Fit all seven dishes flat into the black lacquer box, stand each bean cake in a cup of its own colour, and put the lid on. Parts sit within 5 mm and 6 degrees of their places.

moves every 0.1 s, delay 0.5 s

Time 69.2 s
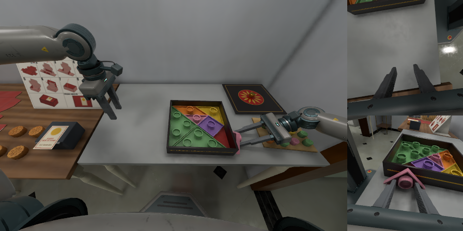C549 R576622320415553497496500600052e666559248 L439592335500600500496500400049e360523304

R502478499500500497500
R503466499500500493500
R503459499500500489500
R500459499500500484500
R498464499500501480500
R495473500501501478500
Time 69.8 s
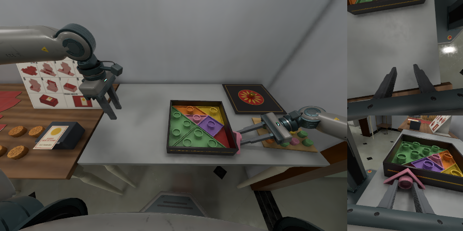C549 R577619320416554497496500600040e666558247 L439592335500600500496500400049e360523304

R493481500501501476500
R491488500501501476500
R490492501500502475500
R490495501500502475500
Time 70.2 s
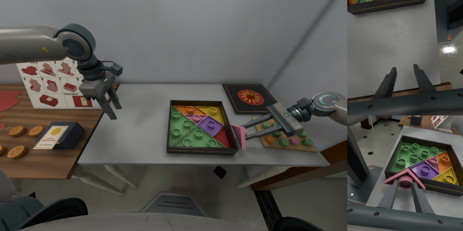C549 R577607320426567497496501600040e666554247 L439592335500600500496500400049e360523304

R489497501500501475500e484482550
R489498500501501475500
R489499500501501475500
R489499500501501475500
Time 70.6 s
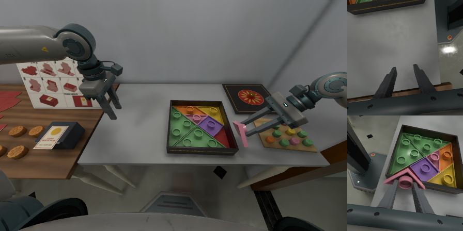C549 R575602320446584498498501600040e665550255 L439592335500600500496500400049e360523304

R489499500500501475500
R489499500500501475500
R488499500501501475500
R488499500501501475500
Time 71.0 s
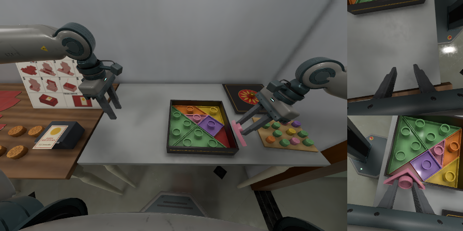C549 R571601320472596498499501600040e659544272 L439591335500600500496500400049e360523304

R488499500501501475500
R489499500500501475500e440474555
R489499500500501475500e434465550
R489499500501501475500e430459544
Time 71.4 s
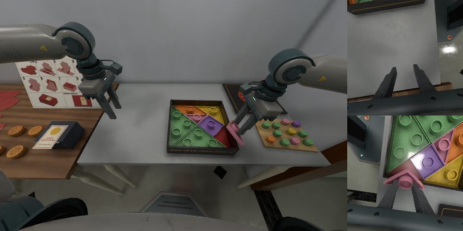C549 R568601320500600498501502600040e647537291 L439591335500600500496500400049e360522304

R490499499501501476500e427461538
R492499499501501480500e437467528
R494498499501501485500e450475519
R497499499501500491500
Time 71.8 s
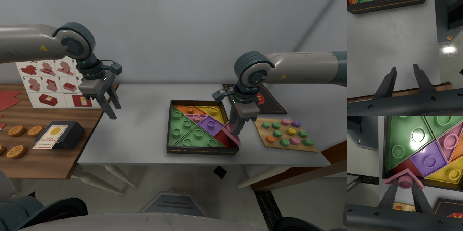C549 R564602321528596498503501600040e629529309 L439591335500600500496500400049e360523304

hold
R500499499
hold
hold
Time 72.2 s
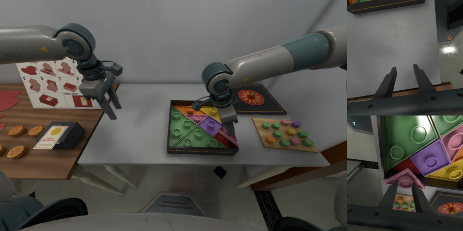C549 R562602321548588498504500600040e613519319 L439592334500600500496500400049e361523304

hold
hold
hold
R502500499
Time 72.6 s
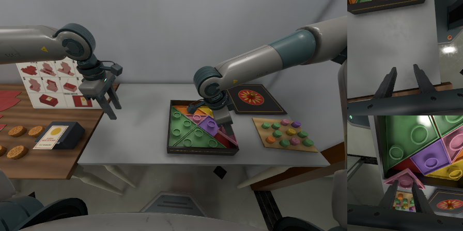C549 R561602321553585499504499600040e605516321 L439591334500600500496500400049e360523304

hold
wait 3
R501508498e496498501
R502517498500501500500e492496502
R502526498e490505506
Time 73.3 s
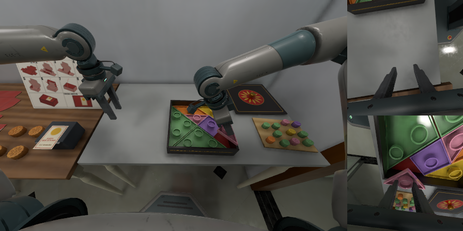C549 R561602321553585499504499600040e605516321 L439591334500600500496500400049e360523304

R501530499e492513508
R501527499500500500500
R501522499
R501516499
R500513499
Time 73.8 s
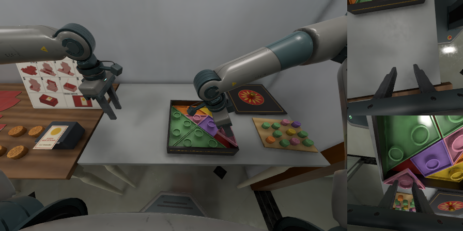C549 R562607321553585498504499600040e603515322 L439591334500600500496500400049e360523304

R501511499
R500509499
R500506499
R500503499
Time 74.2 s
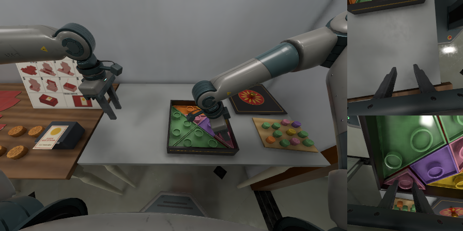C549 R562615321553585498504499600040e601520324 L439591334500600500496500400049e360523304

hold
hold
R501501499500500501510
R501501499500500501509
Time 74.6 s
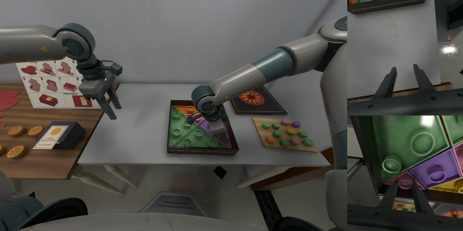C549 R562618321553585498504499600040e601522325 L439591334500600500496500400049e360523304

hold
hold
R500495499
R499486499501501501500
R498478499502504503500
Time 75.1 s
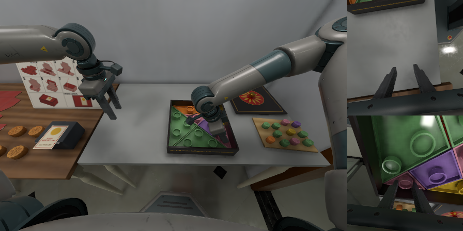C549 R562619321553585498504500600050e601523325 L439591334500600500496500400049e360523304

R498472499503509507500
R501471499504514510500
R505472499505517512500e539482473
R517476499506518513500
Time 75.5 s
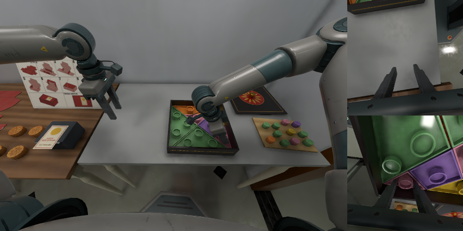C549 R561618321553585498504500600049e601523325 L439591334500600500496500400049e360523304

R533483498506518514500
R549490497506518514491
R561495496505518514500
R567498495505518513500e582524421
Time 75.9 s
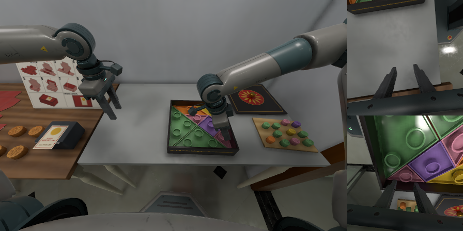C549 R561610321546589496515497599049e607518321 L439591334500600500496500400049e360523304

R569500495505518513500e576529414
R570500495506518513500e566533410
R570501495506518513500e556538409
R567504495506517512500e543540416
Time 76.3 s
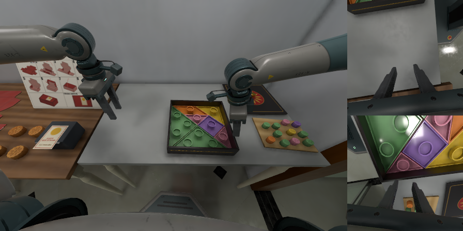C549 R572604320531595494535494594040e626516307 L439591334500600500496500400049e360523304

R561511495505515511500e532538425
R548517496504512508500
R532522497503508505500
R518519498
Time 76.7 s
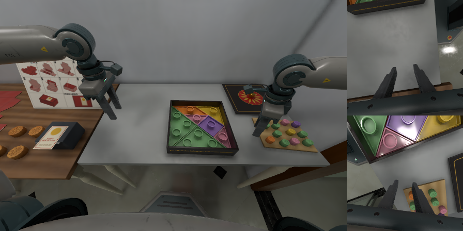C549 R593605319514599495554496584040e652525280 L439592335500600500496500400049e360523304

R508512499
R502505500500501500500
hold
hold
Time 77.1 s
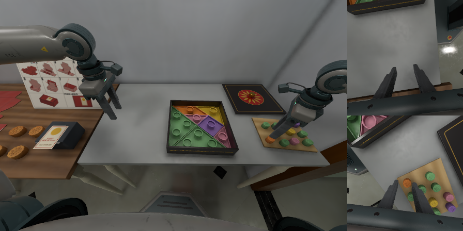C549 R612608318501600499567500574040e664537254 L439591335500600500496500400049e360523304

R500499499
R500500499
R499508498
R499516497
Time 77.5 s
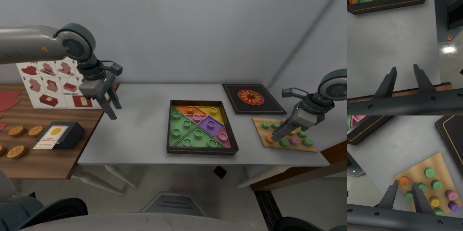C549 R615613318500600500569500572040e665541249 L439591335500600500496500400049e360523304

R499522497
R499521498
R499515499
hold
hold
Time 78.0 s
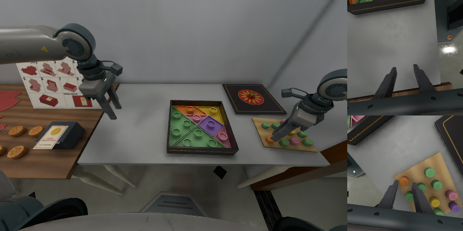C549 R615613318500600500569500572040e665541250 L439591335500600500496500400049e360523304

R499500499501500500486
hold
hold
hold
